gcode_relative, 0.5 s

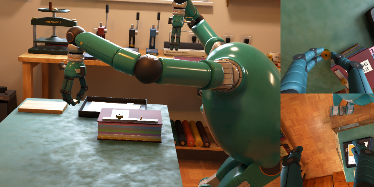R 309 -226 280, 0 0 -100, 0 100 0, 126, tips 0 -75 146, 12 74 147, -12 74 147. L 595 384 131, 2 0 -100, -44 -90 -1, 14, tips 0 16 144, 12 -16 146, -12 -16 146. Base. Camera 79 1731 538, 19 -95 -25, -98 -21 5

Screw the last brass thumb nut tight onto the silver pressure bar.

T2 G91 G1 X-107.2 Y-9.1 Z12.1 A-0.5 B0.1 C20.1 S0.2
T2 M100 (thumb) 0.0 1.1 1.1
T2 M100 (index) 0.0 -1.7 0.1
T2 M100 (middle) 0.0 -2.2 1.1
